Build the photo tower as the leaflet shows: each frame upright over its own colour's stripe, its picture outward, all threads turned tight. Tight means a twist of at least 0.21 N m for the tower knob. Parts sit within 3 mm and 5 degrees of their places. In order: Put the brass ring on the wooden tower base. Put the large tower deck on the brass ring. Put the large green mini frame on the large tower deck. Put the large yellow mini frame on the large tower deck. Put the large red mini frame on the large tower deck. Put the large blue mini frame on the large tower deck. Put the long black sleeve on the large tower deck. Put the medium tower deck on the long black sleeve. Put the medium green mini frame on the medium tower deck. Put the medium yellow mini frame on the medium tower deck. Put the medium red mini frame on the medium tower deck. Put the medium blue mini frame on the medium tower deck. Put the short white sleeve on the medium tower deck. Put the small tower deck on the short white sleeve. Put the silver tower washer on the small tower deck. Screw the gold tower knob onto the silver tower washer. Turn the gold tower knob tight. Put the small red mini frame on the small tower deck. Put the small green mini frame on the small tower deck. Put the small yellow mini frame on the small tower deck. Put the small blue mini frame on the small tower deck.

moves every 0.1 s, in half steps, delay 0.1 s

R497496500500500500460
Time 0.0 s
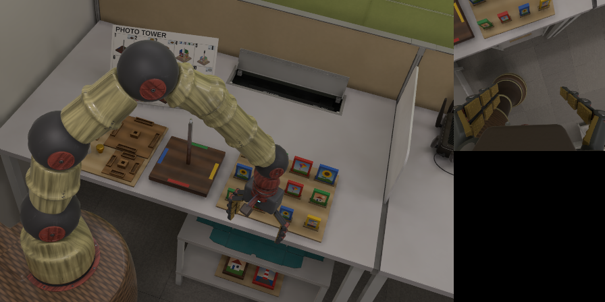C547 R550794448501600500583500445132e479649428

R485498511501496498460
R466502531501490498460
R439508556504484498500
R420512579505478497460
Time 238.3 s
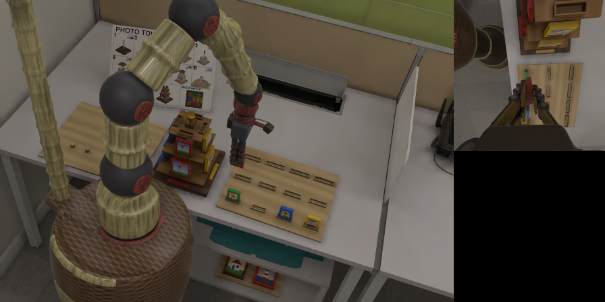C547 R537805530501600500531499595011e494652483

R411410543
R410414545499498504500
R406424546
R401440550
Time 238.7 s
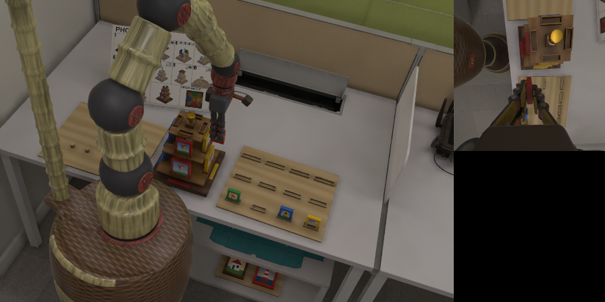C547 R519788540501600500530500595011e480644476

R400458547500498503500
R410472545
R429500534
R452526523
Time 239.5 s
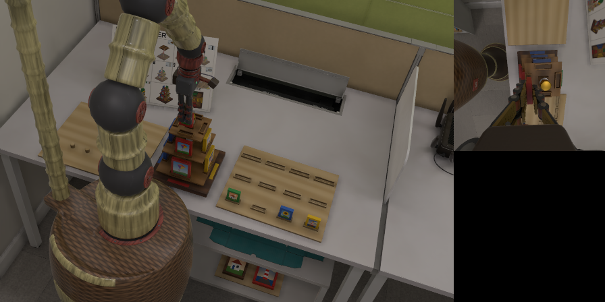C547 R497790551499600500529500596011e474645481

hold
hold
hold
hold
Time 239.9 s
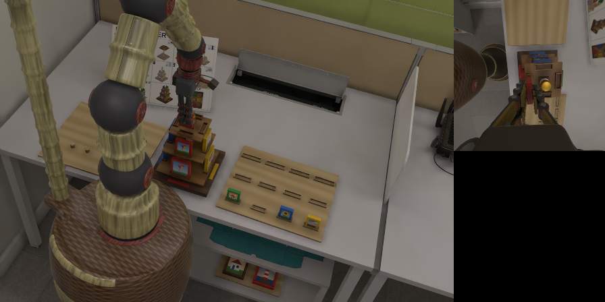C547 R497790551500600500529500596011e474645481

hold
R502498494
hold
hold
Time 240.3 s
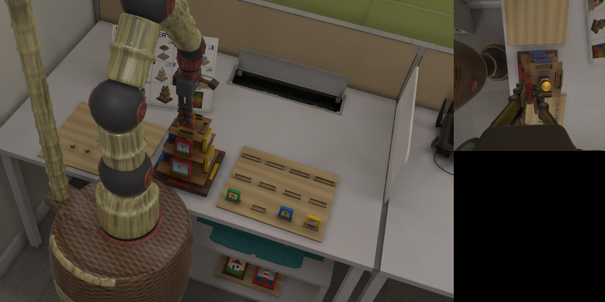C547 R497790550499600500529500596011e474645481

hold
R501496498
hold
hold
hold
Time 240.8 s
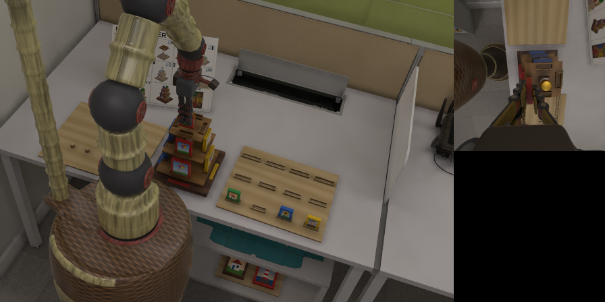C547 R497790550500600500529500596011e474645481

R500510494
R501522493503500500500
R501526493
R501518496
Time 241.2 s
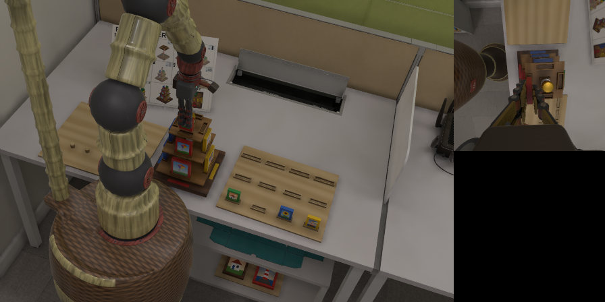C547 R497794550500600501529499596011e475646483

R500514497
R500514497
R500514497
R500512497
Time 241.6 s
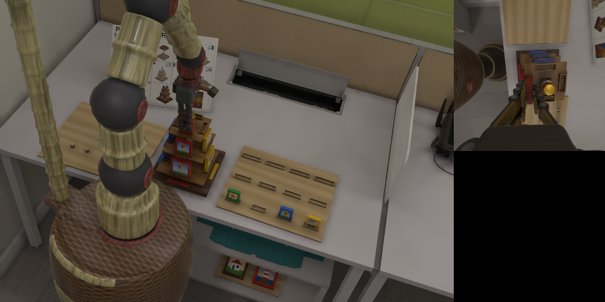C547 R497797550500600501529499596011e476648485

hold
hold
R503496497
hold
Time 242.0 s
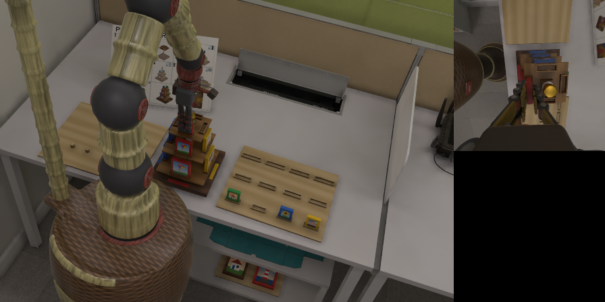C547 R497798550500600501529499596011e476648486

hold
R500498497500500500511
hold
R500496497
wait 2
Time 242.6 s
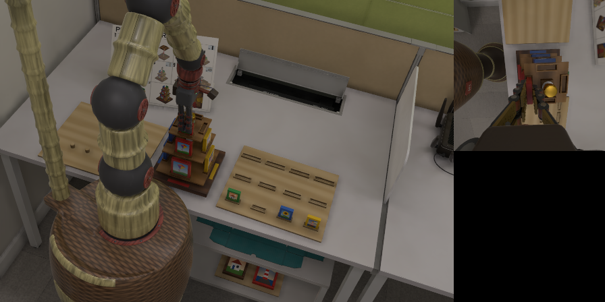C547 R497799550500600501529499596012e476648486

hold
hold
hold
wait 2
R500476497
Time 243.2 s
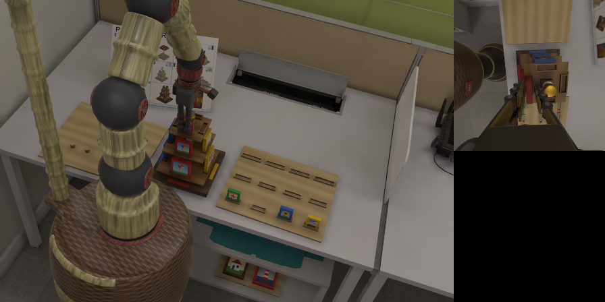C547 R497798550500600501529499596022e476648486

R503450497501500498508
R513420490
R527414478500500500500
R559452464
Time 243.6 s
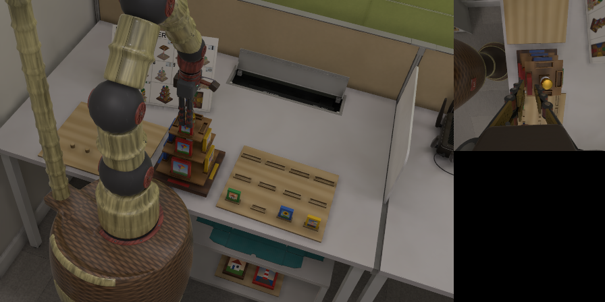C547 R500785548500600502529498596022e474643476

R587512450499502502500
R593568445
R585594452
R576606454498502499500
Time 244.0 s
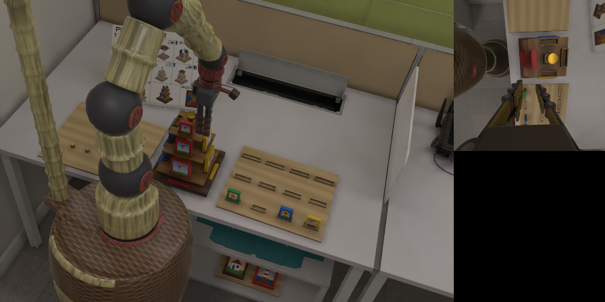C547 R517795539499600501529499596030e482646479

R574604453
R574604453500502497500
R573604451500502497500
R569600456500502497500
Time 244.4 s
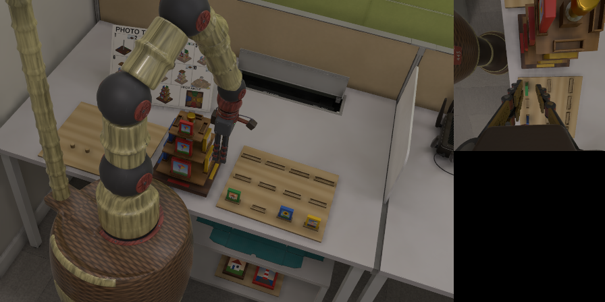C547 R532816530499600501531500595030e497657489

R562592461500502497500
R547582469500502497500
R531572479
R516556487
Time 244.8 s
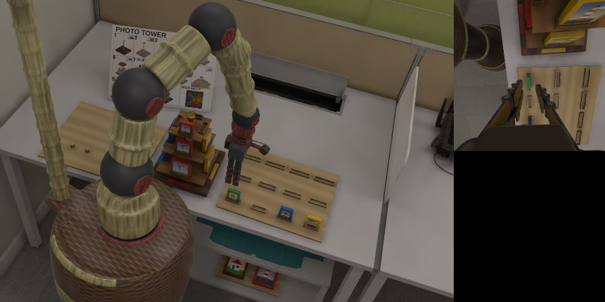C547 R542833525499600500532500595030e511669494

R505542494
R501522496
hold
hold
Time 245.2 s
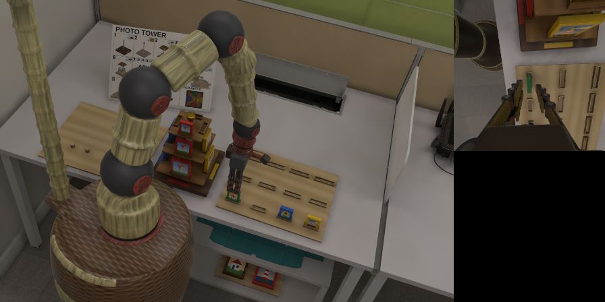C547 R543839524500600500532500595030e514673496

hold
R498498499
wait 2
R497498500
hold
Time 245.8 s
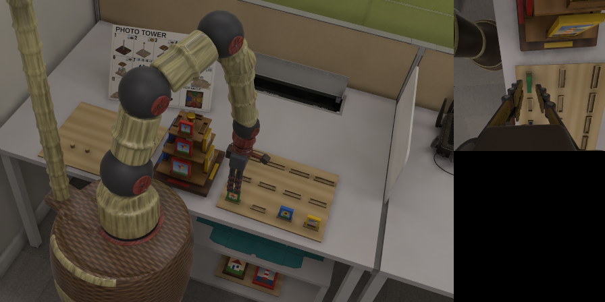C547 R543839524500600500532500595030e513673496

hold
hold
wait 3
R498516496
R498536496500502500500
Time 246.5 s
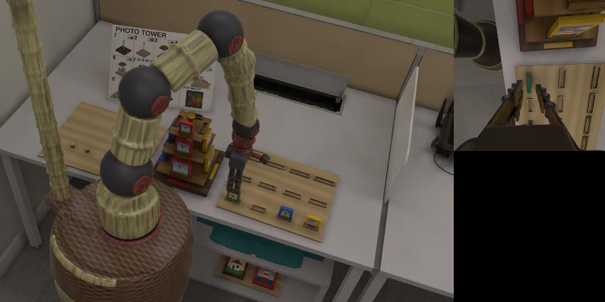C547 R542840524500600501532499595030e514674497

R498548496
R500544500
R498534499
R498522499
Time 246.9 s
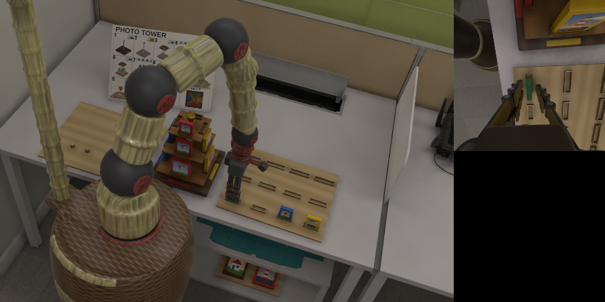C547 R542850524500600500533500595030e518681501

R500510497
hold
hold
R500496500500500500470
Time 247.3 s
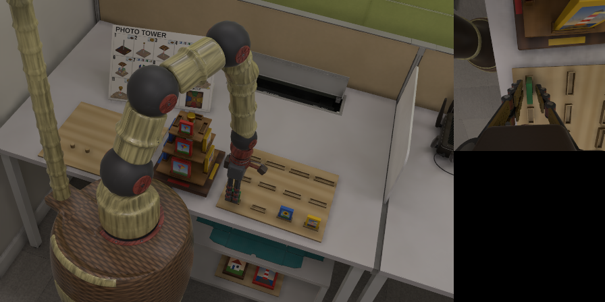C547 R542852524500600500533500595030e519683501

hold
hold
hold
hold
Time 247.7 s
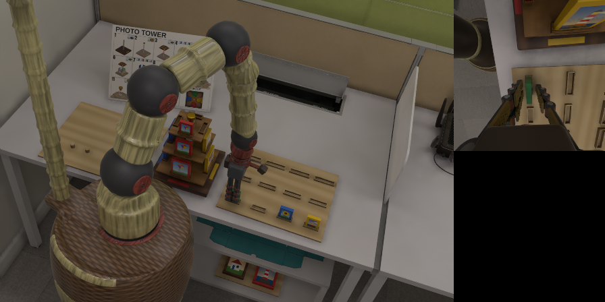C547 R542852524500600500533500595025e519683501

hold
hold
hold
hold
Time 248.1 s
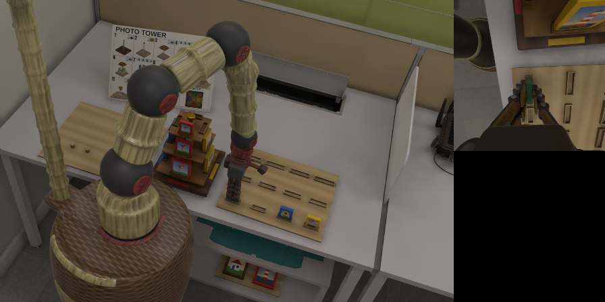C547 R542852524500600500533500595011e519683501

hold
hold
hold
R498474499
R497450500500502500500
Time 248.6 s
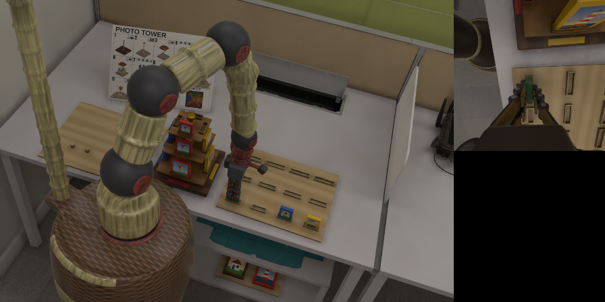C547 R542851524500600500533500595011e518682501

R493418505500512500500
R487404510500526500500
R481402523500544500500
R473416532499560502500
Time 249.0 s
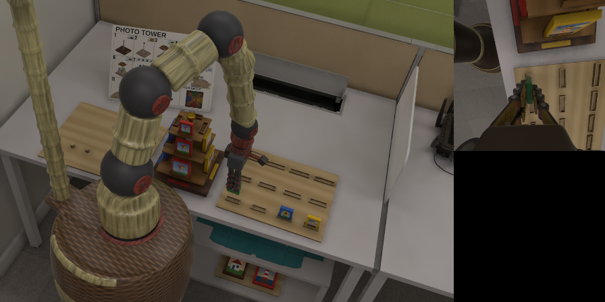C547 R541835525501600501544499590011e509668495

R471424538499570502500
R468428538499572502500
R469428537499570502500
R469426537500570500500
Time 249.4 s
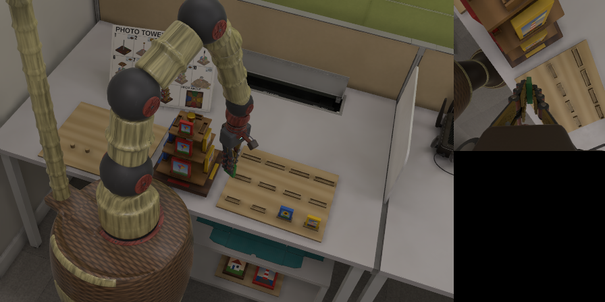C547 R535820533501600500580499560011e499659492

R469426537500570500500
R469426537500570500500
R470428535500570503500
R470428535500572503500
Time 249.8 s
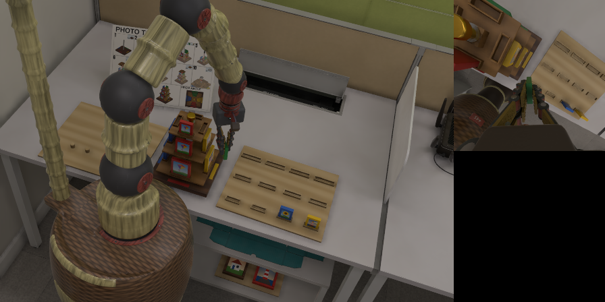C547 R529806541501600500599499516011e490652488

R470428535500572503500
R471428538500570500500
R471430538500570500500
R470432535500570500500
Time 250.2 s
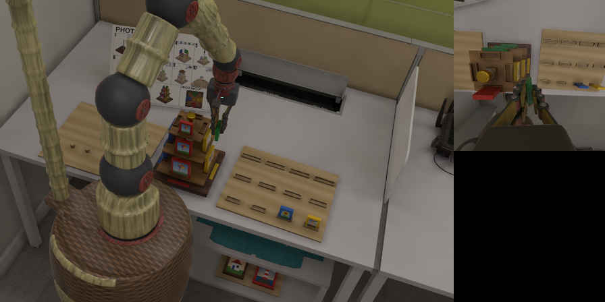C547 R522792549501600500594499467011e484647484

R470438535502570501500
R470442535502570501500
R470448535502570501500
R472456534499570502500
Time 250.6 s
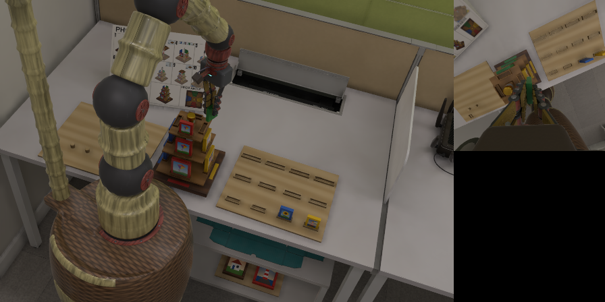C547 R516780556501600500567500426011e480644482

R470468535500570500500
R472478536502570501500
R470490535502570501500
R472498534502570501500
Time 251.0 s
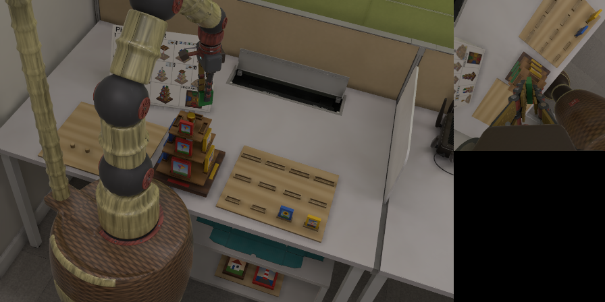C547 R510774564500600500524500403011e478644485

R471516531500566500500
R477530528503558500500
R482550519503544500500
R488558511503528500500
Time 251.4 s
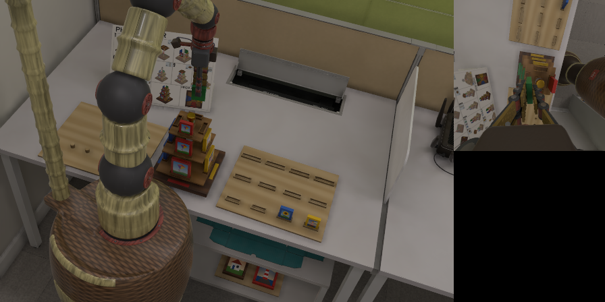C547 R505779571500600500481500402011e478647491

R493554502500514500500
R497538500502506501500
R500518497
hold
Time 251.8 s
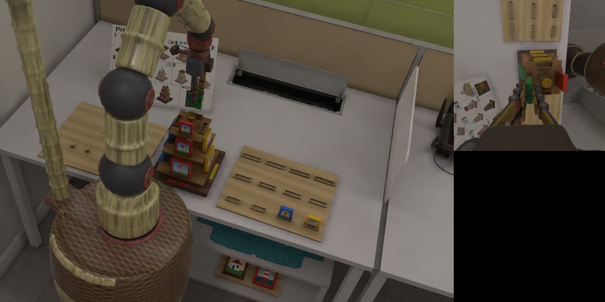C547 R503789573499600500471500404011e479651496

hold
R501496496
hold
hold
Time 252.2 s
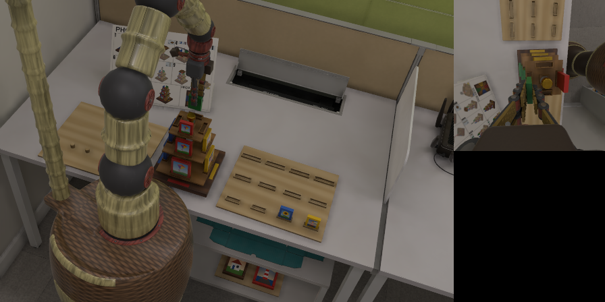C547 R503789572499600501471501404011e479651496

hold
R503496497
hold
hold
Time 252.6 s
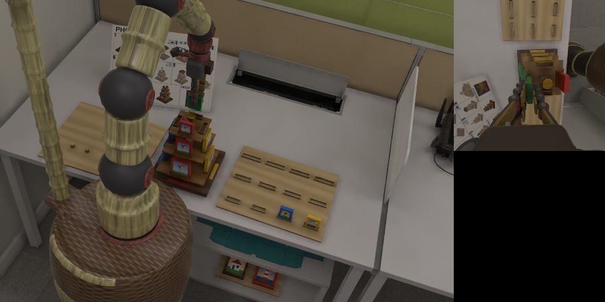C547 R504789572499600501471500404011e479651496

R501496496
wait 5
R501512496
R502524494
R502528494
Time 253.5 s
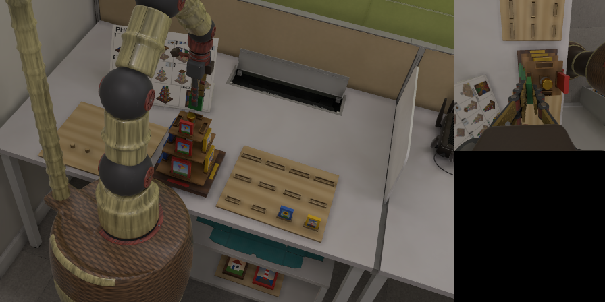C547 R504791572499600500472500404011e480652498

R503520497503500500500
R501516496
R501516496
R500514497
